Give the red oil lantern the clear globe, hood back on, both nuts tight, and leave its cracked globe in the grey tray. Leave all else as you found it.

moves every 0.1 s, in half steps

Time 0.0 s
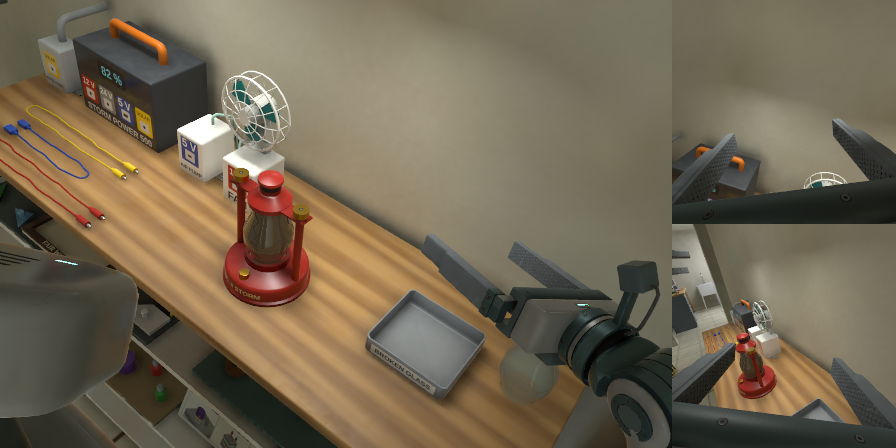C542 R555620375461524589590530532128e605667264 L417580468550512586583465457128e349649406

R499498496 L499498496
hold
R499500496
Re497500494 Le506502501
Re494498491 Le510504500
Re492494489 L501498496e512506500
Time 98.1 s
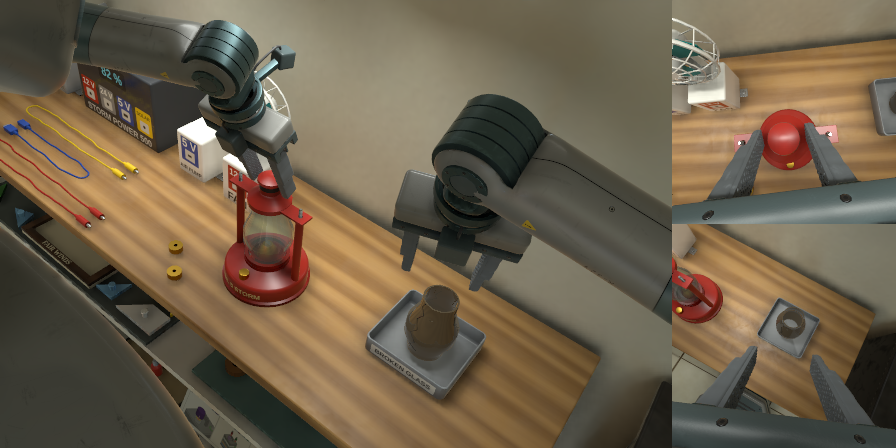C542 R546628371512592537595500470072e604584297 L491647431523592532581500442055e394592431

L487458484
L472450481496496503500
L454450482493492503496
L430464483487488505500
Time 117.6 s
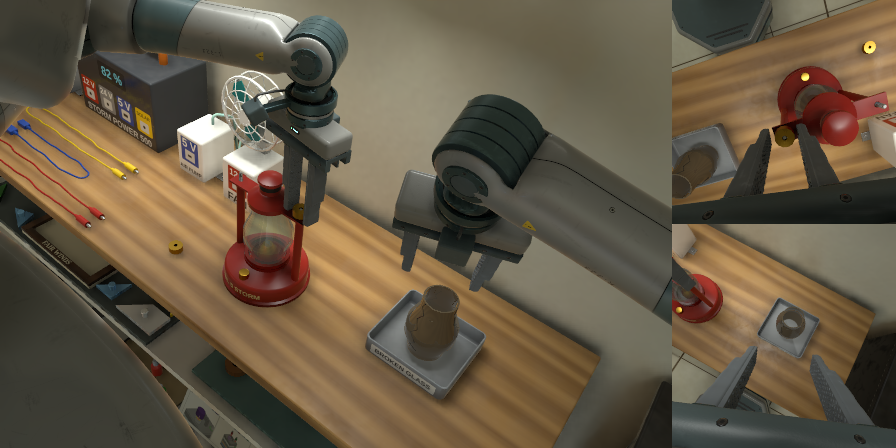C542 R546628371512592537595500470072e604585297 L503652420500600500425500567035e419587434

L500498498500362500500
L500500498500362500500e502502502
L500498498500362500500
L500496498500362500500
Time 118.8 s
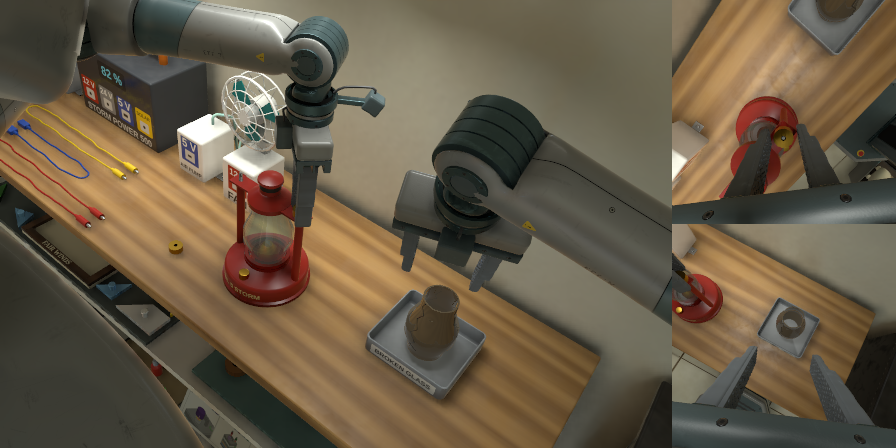C542 R546628371512592537595500470072e604585297 L503652420500600500516500401035e419588434

L500498498500364500500
L500498498500362500500e502502500
L499498496500362500500
L499496496500362500500
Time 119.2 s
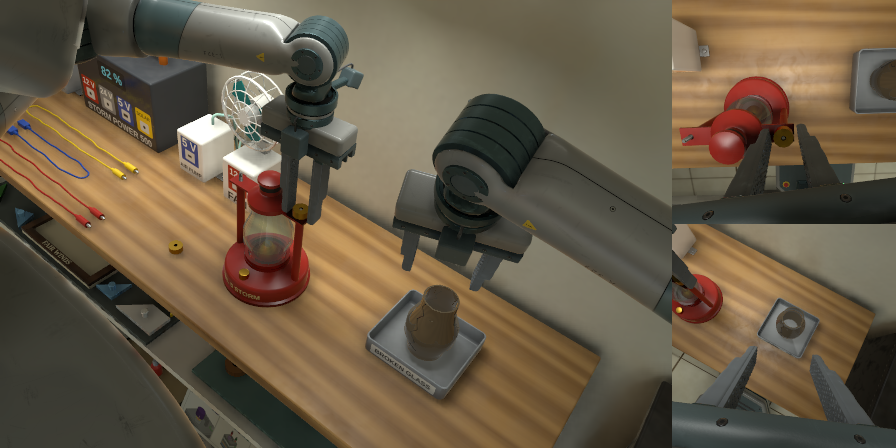C542 R546628371512592537595500470072e604584297 L503652420500600500585500447035e419589434

L497498496500374500465
L500498498500448500500
L500498498502540500500e506494501
L500498498502606500500
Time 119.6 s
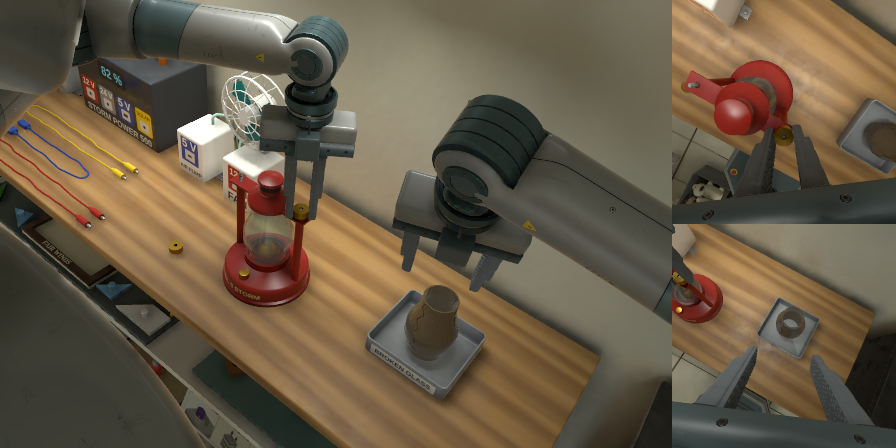C542 R546628371512592537595500470072e604585297 L503652420500600500600500494023e419589434

L500498498500632500500
L500498498500636500500
L500498498500638500500
L502498498500638500500e502498500
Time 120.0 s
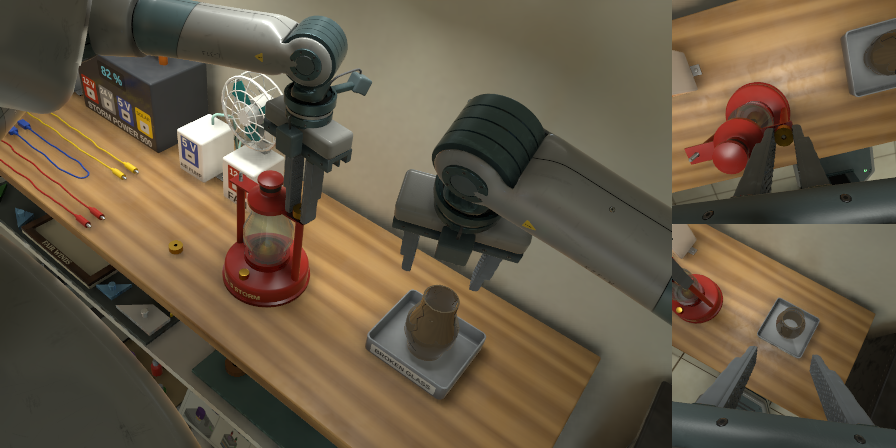C542 R546628371512592537595500470072e604585297 L503652420500600500563500423023e419589434

L502498498500638500500
L502498498500638500500
L502498498500638500500
L501498496500638500500e506494501
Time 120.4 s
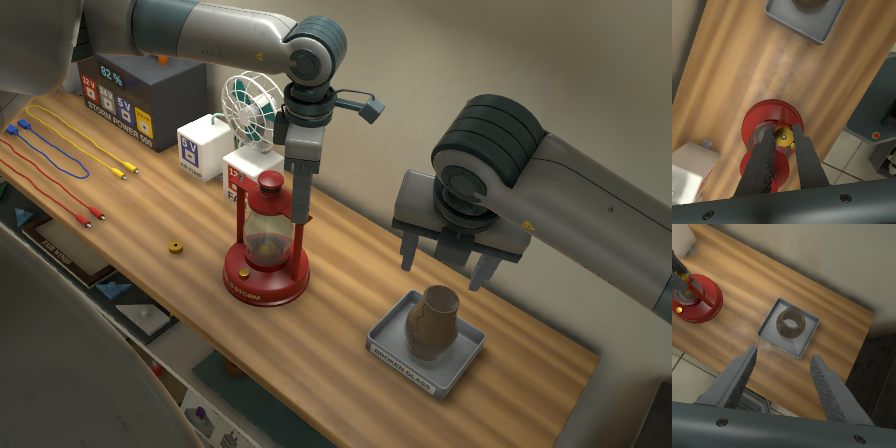C542 R546628371512592537595500470072e604584297 L503652420500600500483500401023e419588434

L501498496500638500500
L501498496500638500500
L501498496500638500500
L501498496500638500500
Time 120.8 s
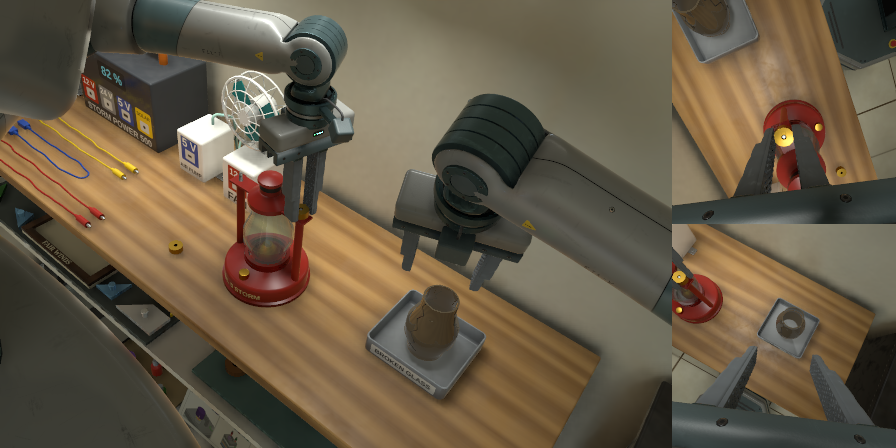C542 R546628371512592537595500470072e604585297 L503652420500600500414500448023e419587434

L501498494500638500500e504496499
L501498494500638500500
L501498494500638500500
L499498494500638500500
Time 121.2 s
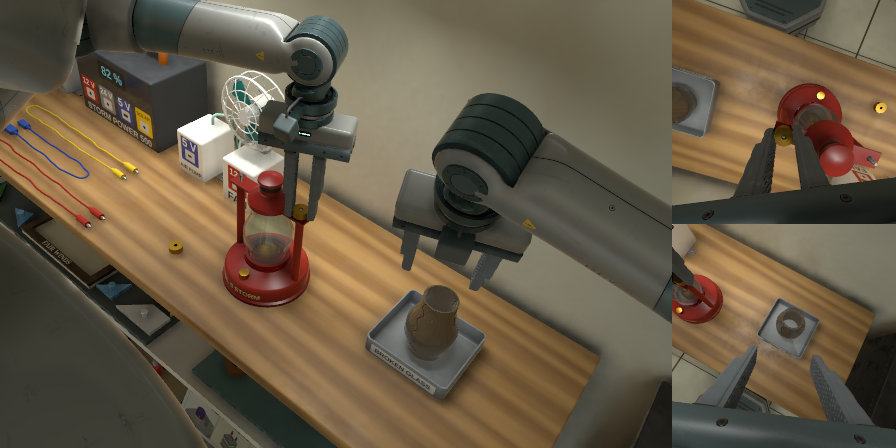C542 R546628371512592537595500470072e604584297 L503652420500600500402500521023e419587434

L499500494500638500500
L499500496500636500500
L499500496500636500500
L497500496500634500500e504496501
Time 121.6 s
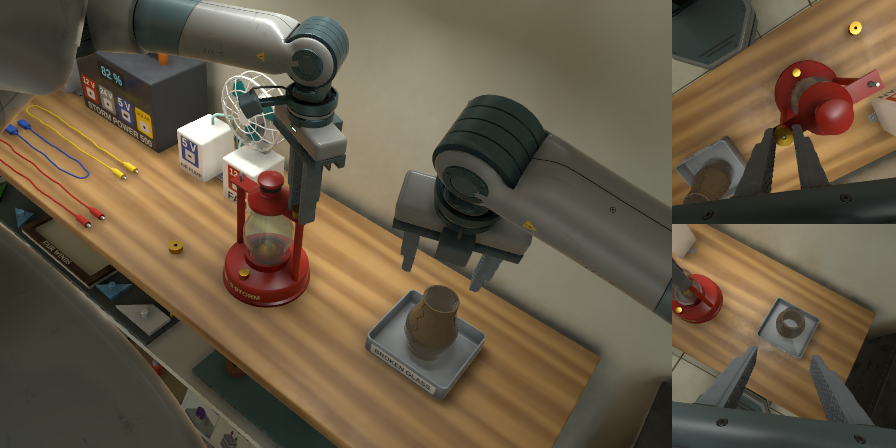C542 R546628371512592537595500470072e604584297 L503652420500600500460500592023e419587434

L497500496500600500500
L497498496500554500500
hold
hold
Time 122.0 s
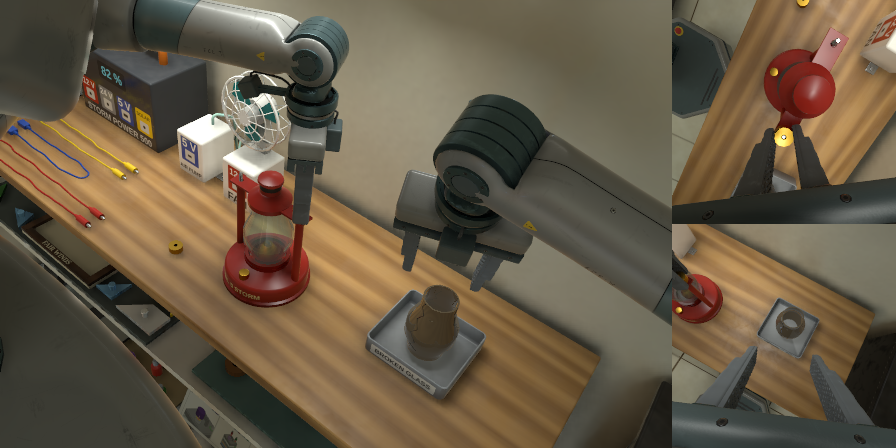C542 R546628371512592537595500470072e604585297 L503652420500600500503500600023e419586434

hold
L497498496500452500512
L497498496500404500500
L500498498500372500500
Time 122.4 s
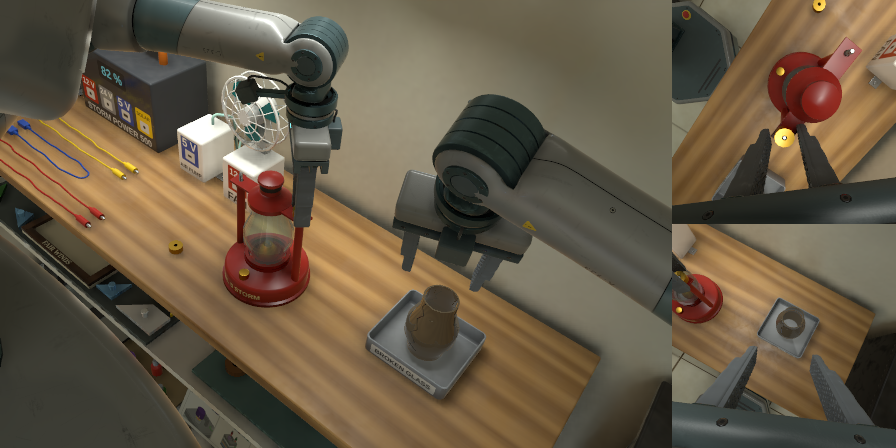C542 R546628371512592537595500470072e604585297 L503652420500600500489500599035e419586434

L500498498500364500500
L500498498500362500500e502502500
L500498498500362500500
L500498498500362500500
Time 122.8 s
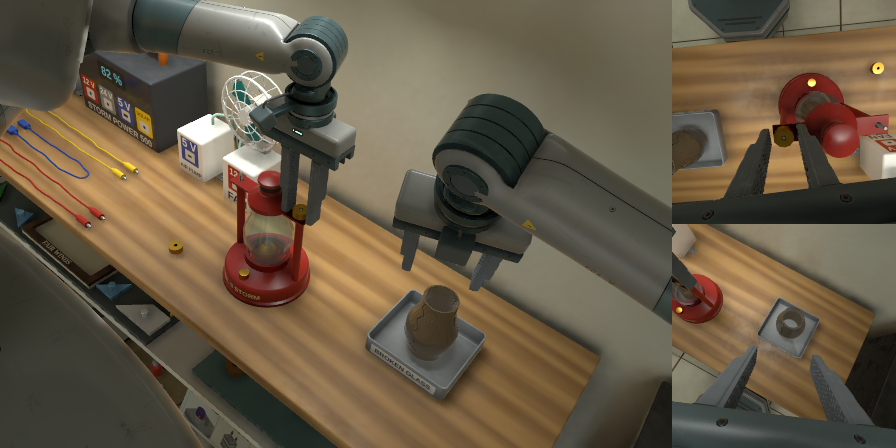C542 R546628371512592537595500470072e604585297 L503652420500600500419500558035e419587434

L500500498500364500500e504500501
L500498498500364500500
L500498498500362500500
L500496498500362500500
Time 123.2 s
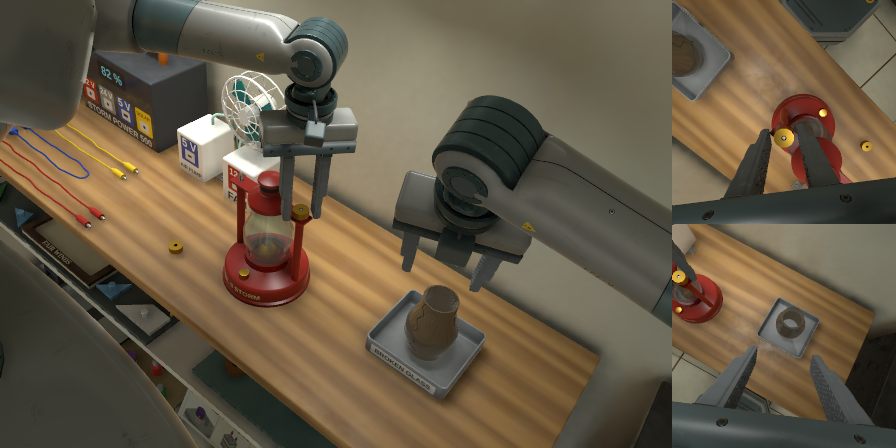C542 R546628371512592537595500470072e604586297 L503652420500600500406500467035e419587434

L499498496500362500500
L499498496500362500500
L500498498502362500500e500500500
L500498498502362500500
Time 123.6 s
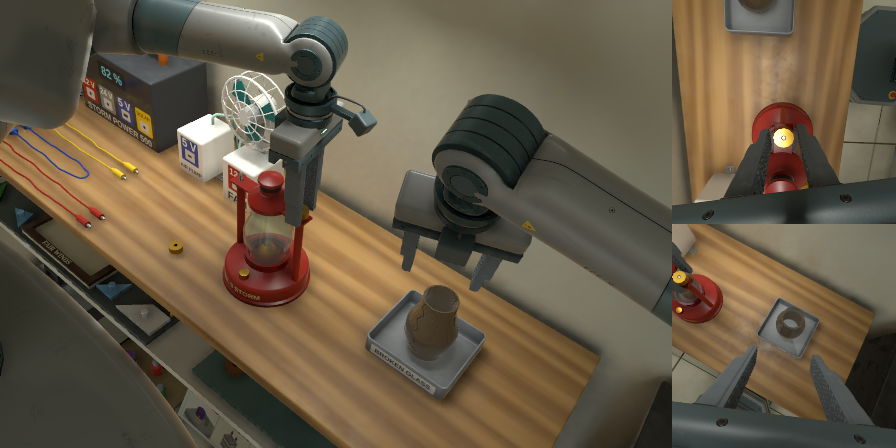C542 R546628371512592537595500470072e604585297 L503652420500600500464500407035e419588434

L500498498502364500500
L499500496500364500500e504502501
L500498498500362500500
L500498498500362500500
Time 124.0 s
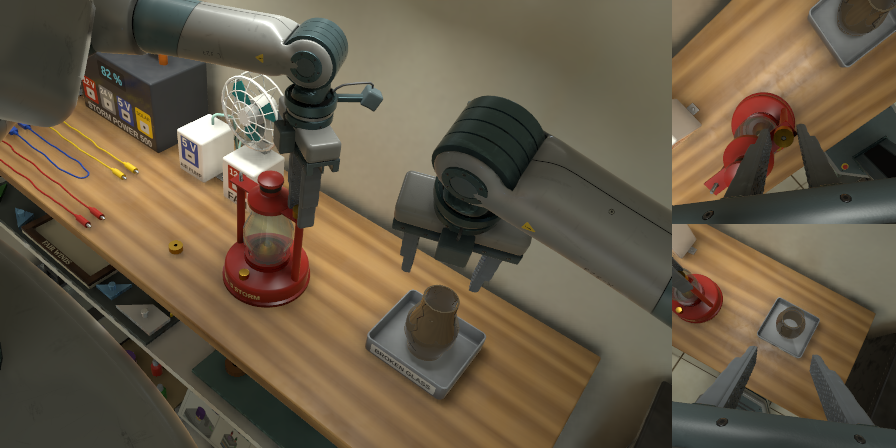C542 R546628371512592537595500470072e604586297 L503653420500600500536500407035e419587434

L500496498500362500500
L499498496500362500500
L500498498500362500500
L500498498502368500465e502500500
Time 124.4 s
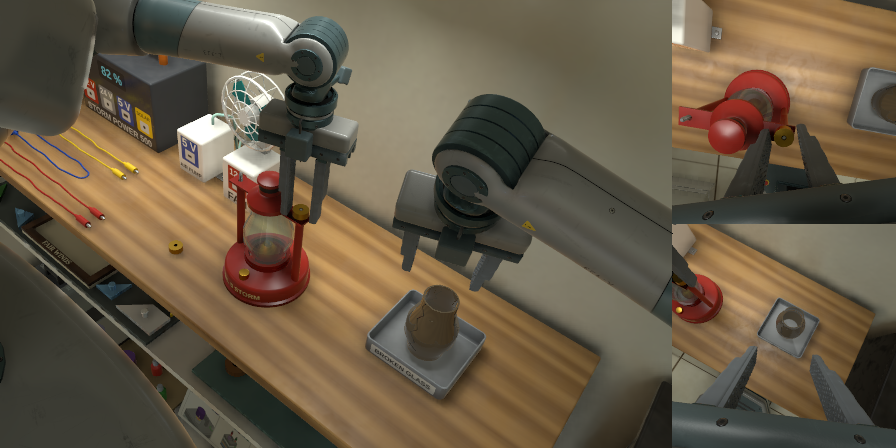C542 R546628371512592537595500470072e604586297 L503652420500600500597500477035e419588434

L500498498502406500500
L500498498500452500500
hold
L499498496500502500500
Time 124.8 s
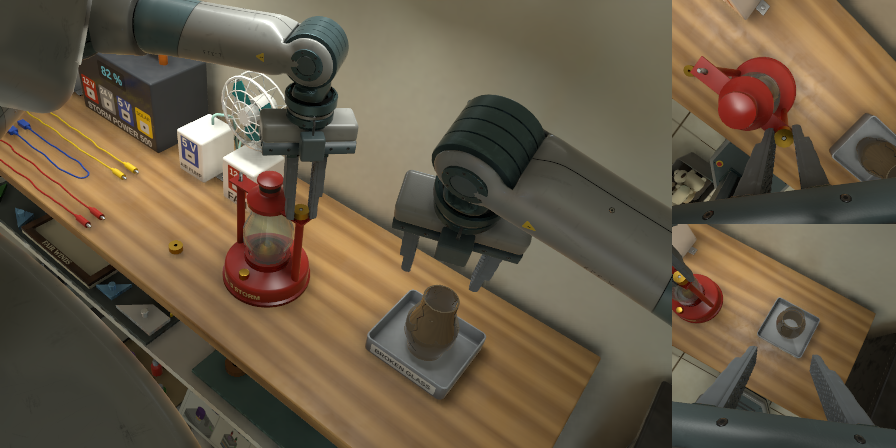C542 R546628371512592537595500470072e604585297 L503652420500600500598500518023e419588434

L499498496500542500500
L499498496500588500500
L499498496500622500500
L499498496500632500500
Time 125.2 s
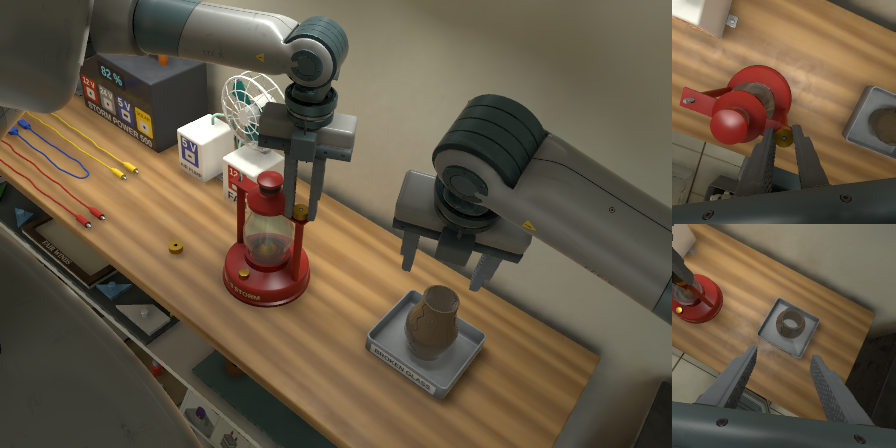C542 R546628371512592537595500470072e604585297 L503652420500600500597500476023e419588434

L499500496500636500500e502496502
L499500496500636500500
L499500496500636500500
L499500496500636500500
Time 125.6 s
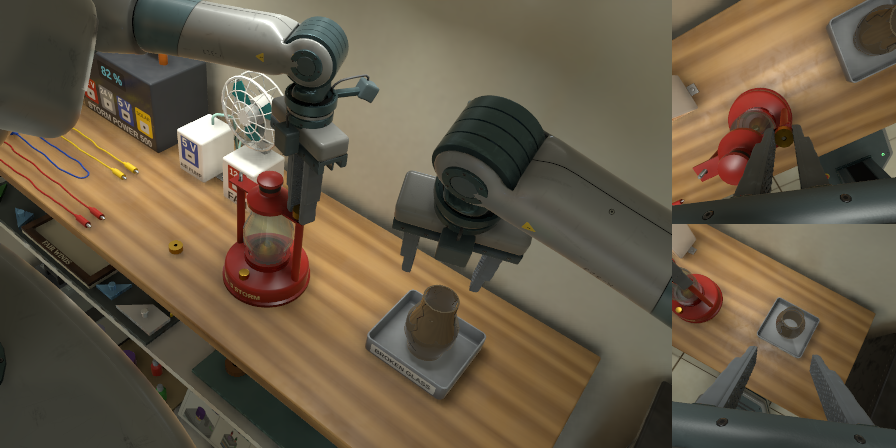C542 R546628371512592537595500470072e604586297 L503652420500600500556500417023e419587434

L499500496500636500500e500498500
L500500498500636500500
L500500498500636500500
L500500498500636500500
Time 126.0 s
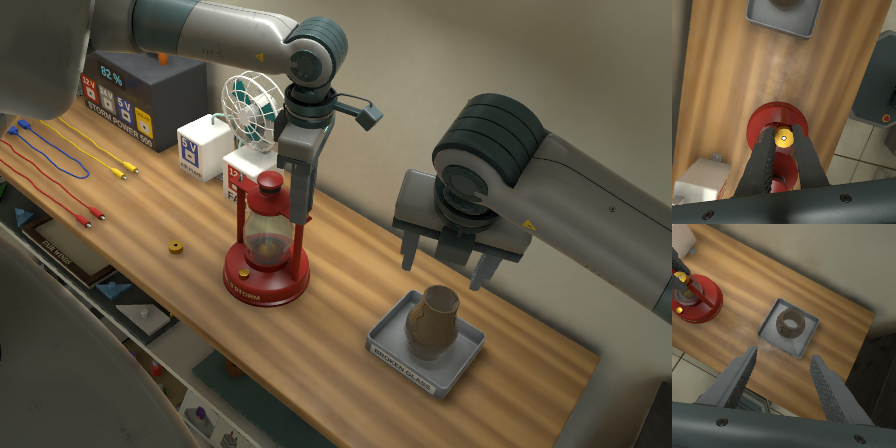C542 R546628371512592537595500470072e604585297 L503652420500600500465500406023e419587434

L500500498500636500500
L500500498500636500500
L500500498500636500500e500498500
L500500498500636500500
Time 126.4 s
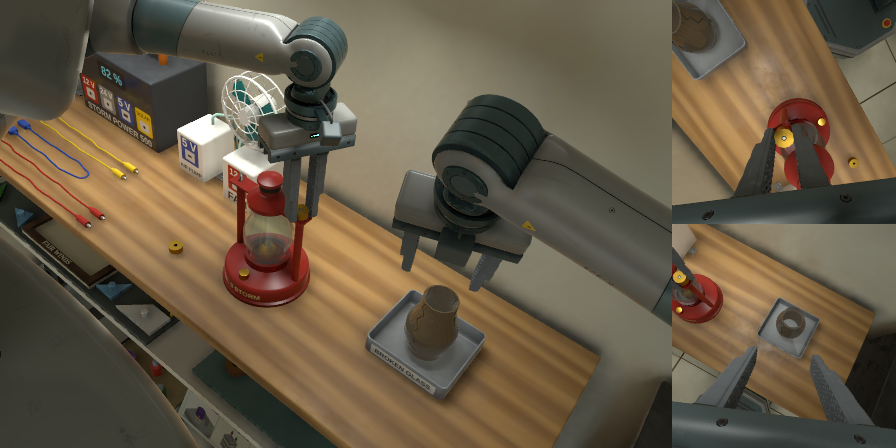C542 R546628371512592537595500470072e604585297 L503652420500600500407500465023e419587434

L500500498500636500500
L500500498500632500500
L500500498500610500500
L500500498500582500500
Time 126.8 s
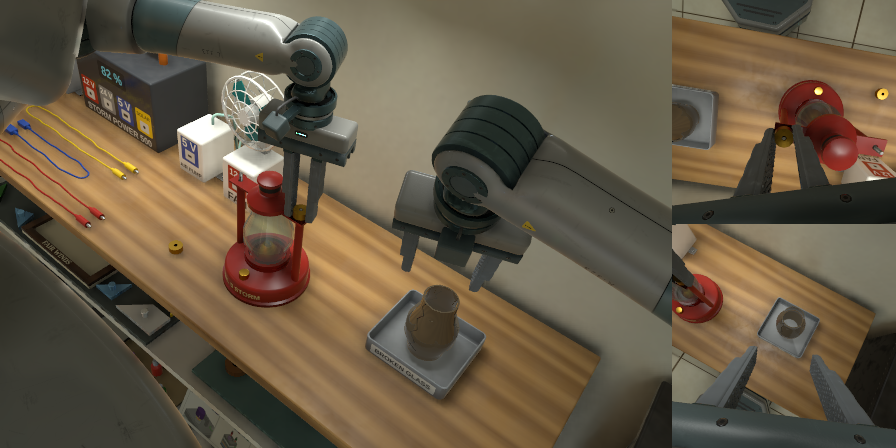C542 R546628371512592537595500470072e604585297 L503652420500600500409500542023e419587434

L500500498500562500500
L500500498500554500500
L500500498500552500500
L500500498500550500500
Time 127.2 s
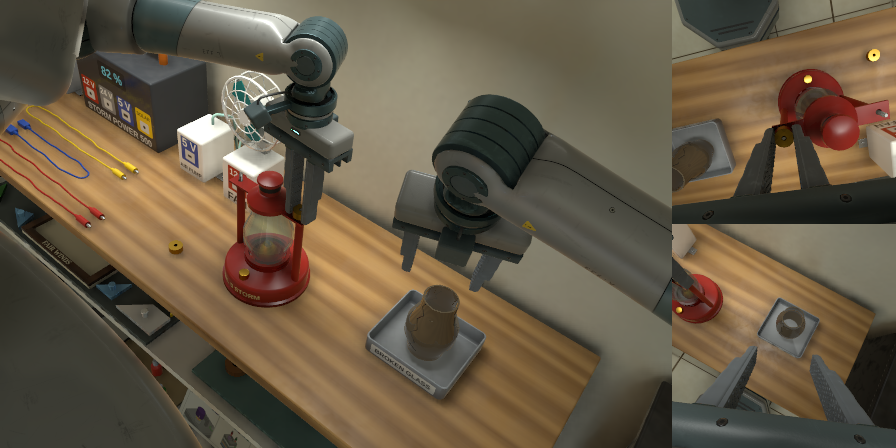C542 R546628371512592537595500470072e604585297 L503652420500600499430500571023e419587434

L500500498500536500500
hold
hold
hold
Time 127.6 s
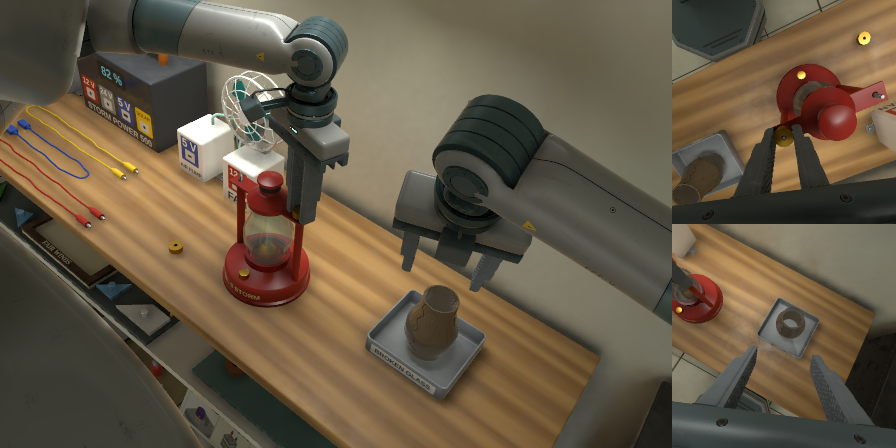C542 R546628371512592537595500470072e604585297 L503652420500600499441500581023e419587434

L500500498500504500512
hold
hold
L500498498
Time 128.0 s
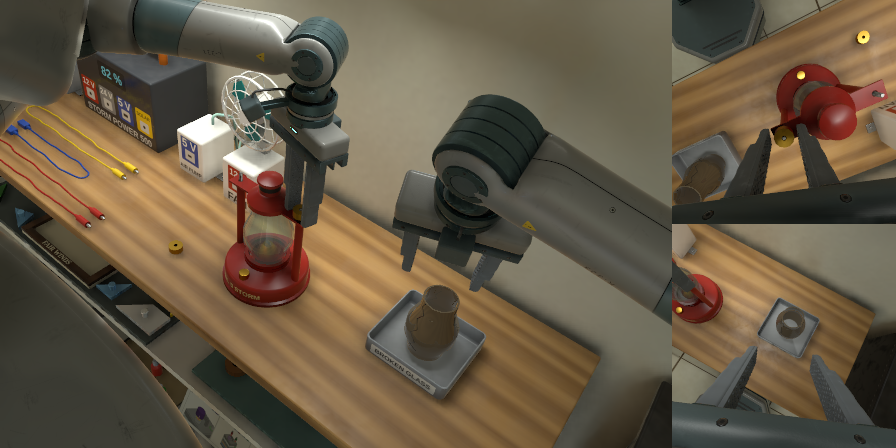C542 R546628371512592537595500470072e604585297 L503652420500600499442500582035e419587434

hold
L500490498
L500480498502496500500
L500460498502484500500
L495444497500470500500
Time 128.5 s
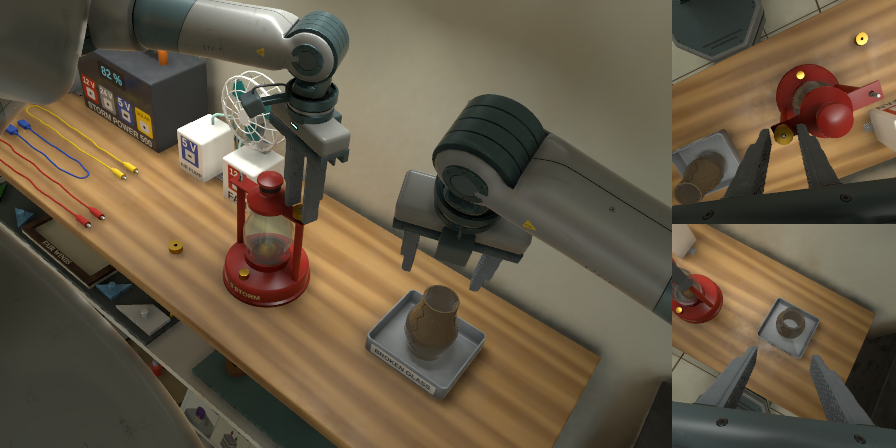C542 R546628371512592537595500470072e604585297 L503650420500600500440500580035e419586434

L484432503500446500500
L467430508500424500500
L443444519500402500500
L422460527500390500506
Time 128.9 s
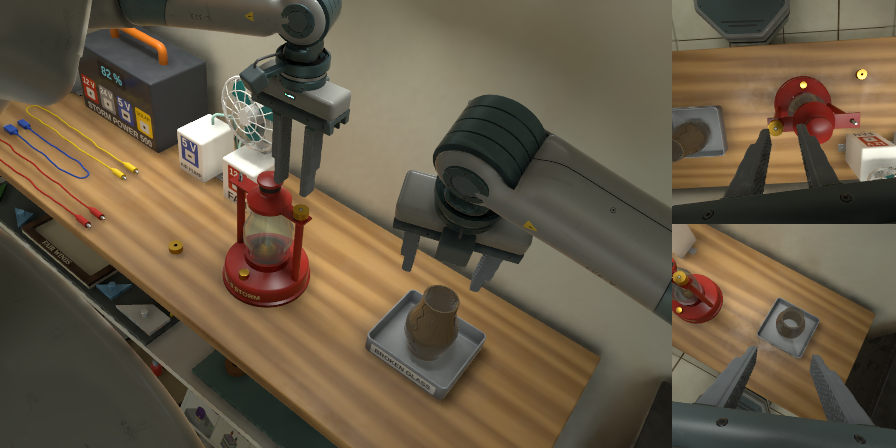C542 R546628371512592537595500470072e604585297 L498638422500600500412500548035e414580434

L403480535500382500500e401486492
L391490537500380500500
L387502538500380500500
L391512537500380500500
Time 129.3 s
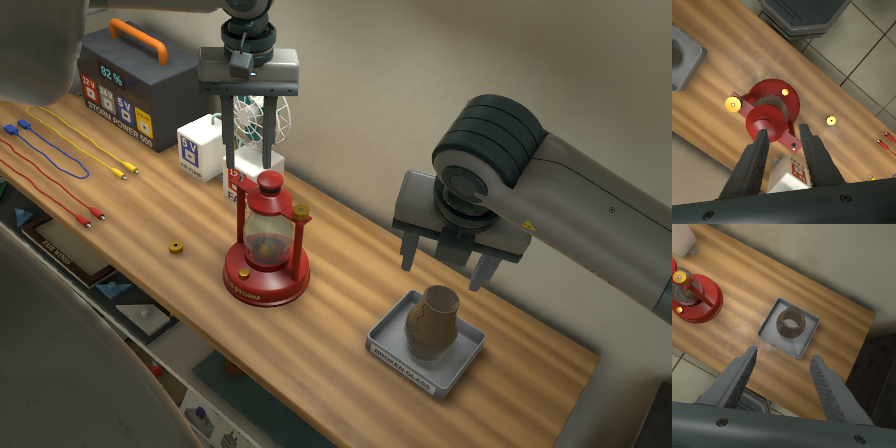C542 R546628371512592537595500470072e604585297 L480636428501600500403501476041e395579432

L400532533498380500500
L412552529498380500500
L429576522500380502500e433524478
L443592519500380502500
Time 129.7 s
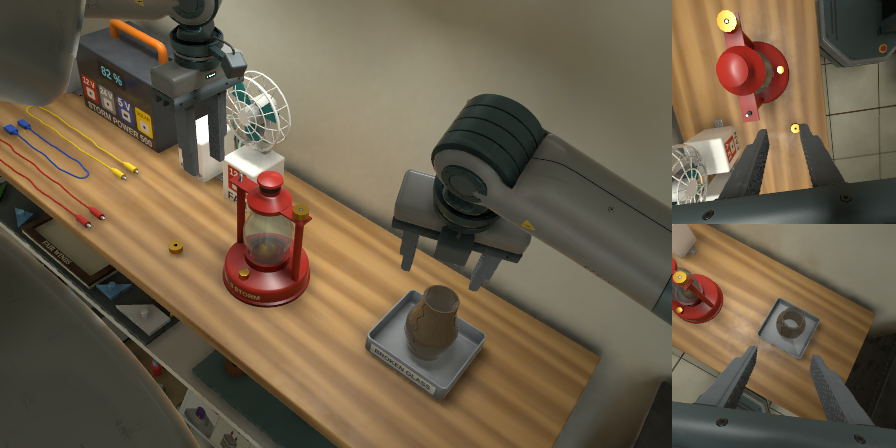C542 R546628371512592537595500470072e604585297 L465643434501600499437500422041e378583427

L454604515500380502500
L457612512500380500500
L461614511502380500500
L463614509502380500500
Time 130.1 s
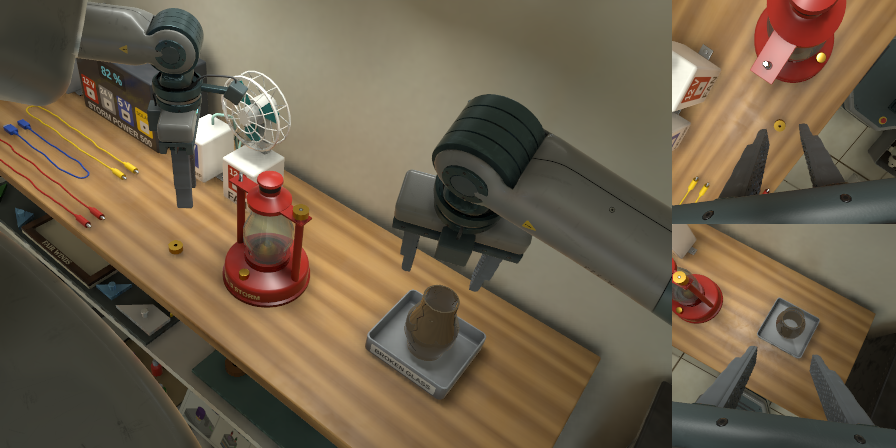C542 R546628371512592537595500470072e604585297 L455665437500600500517500401041e371589424

L467604508502390500500e486532490
L471590508500402500500e491522494
L477566506500426500500e493516495
L484546503502448500500
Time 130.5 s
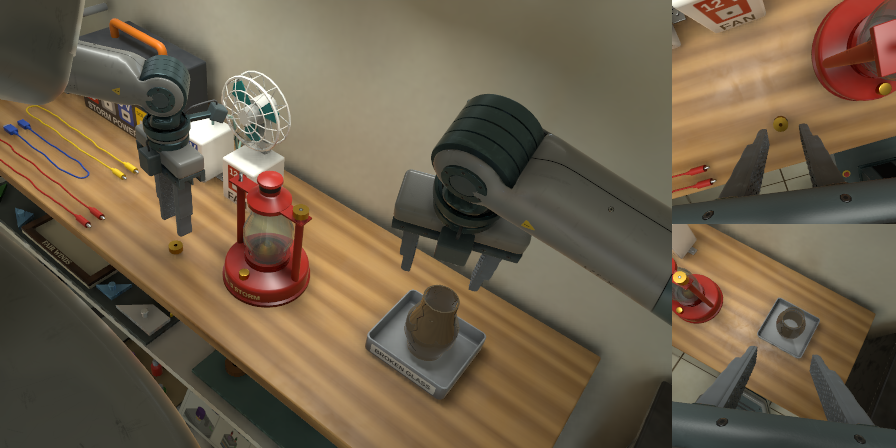C542 R546628371512592537595500470072e604585297 L450681439500600500567500426041e369594422

L492524500502472500500
hold
hold
hold
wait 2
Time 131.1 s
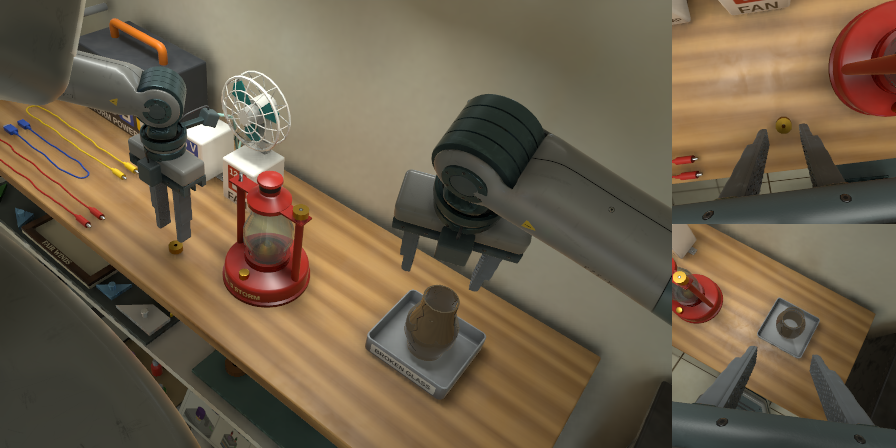C542 R546628371512592537595500470072e604585297 L449685440500600500579500439041e368595422

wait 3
L502504498
L502512498500498500500
L500524498
L500530498500496500500
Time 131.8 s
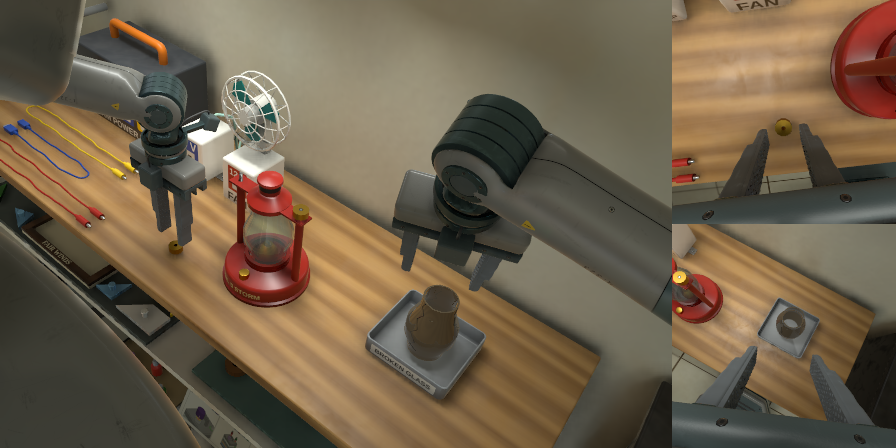C542 R546628371512592537595500470072e604585297 L449688440500600500580500440041e369596422

L500534498
L500534498
L500530498
L502522498
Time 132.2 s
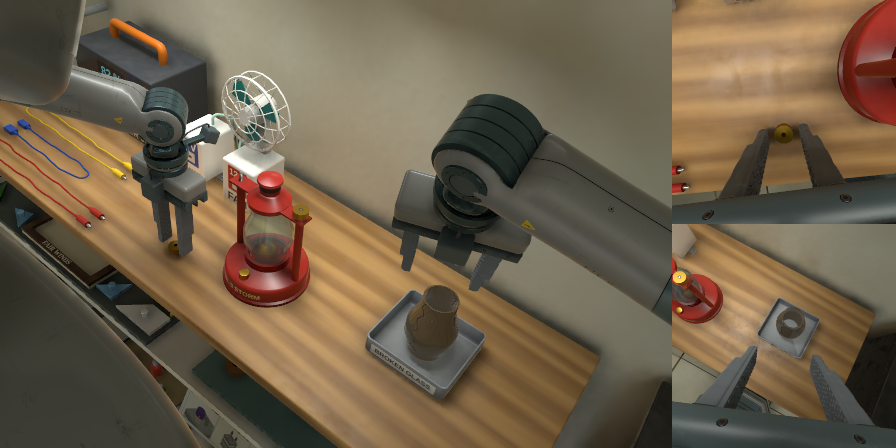C542 R546628371512592537595500470072e604585297 L449694440500600500580500441041e370599422

L502516498
L500508498
L500504498
hold
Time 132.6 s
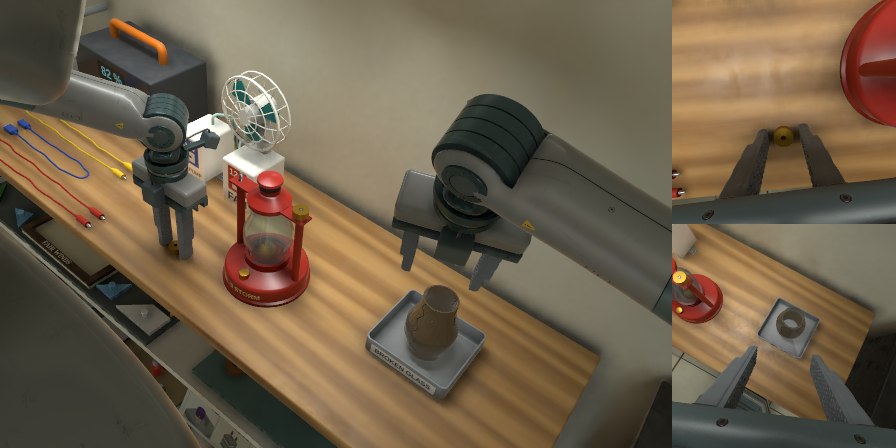C542 R546628371512592537595500470072e604585297 L449697440500600500580500440041e371600422

hold
hold
L500496498500498500460
hold
hold
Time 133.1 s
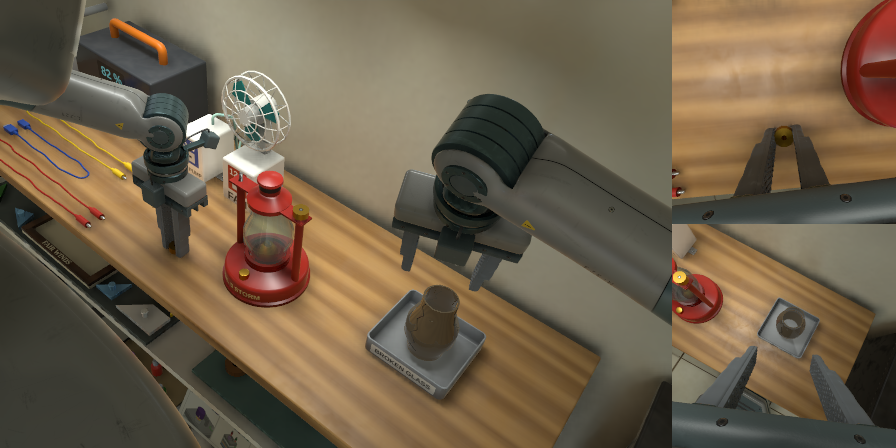C542 R546628371512592537595500470072e604585297 L449697440500600500581500441023e371600422

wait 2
L501488496
L501476496
L502452498
L500428498500498500500
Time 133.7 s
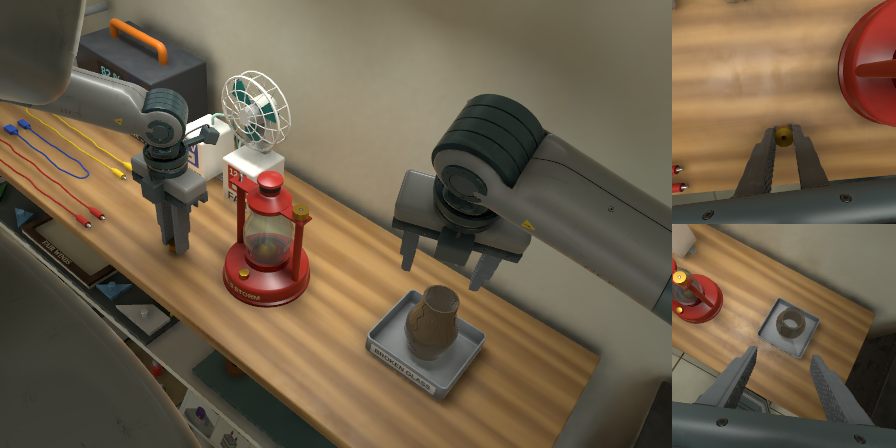C542 R546628371512592537595500470072e604585297 L449693440500600500581500441023e370598422

L500398498500488500500
L499376496498472502500
L501362496498448500500e490454500
L502358498498426500500
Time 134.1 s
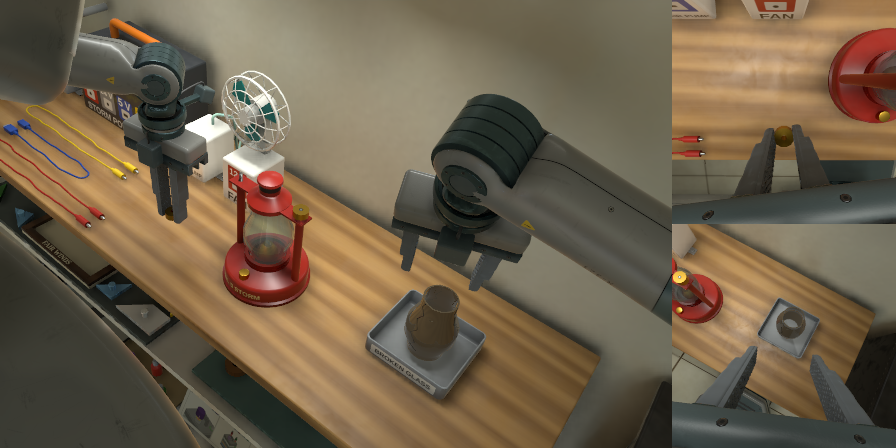C542 R546628371512592537595500470072e604585297 L449673440500600500589500455023e367592421

L504356497500404500500
L509358496500390502500
L526368495498382502500
Re500500500 L546384497498380502500e554466527
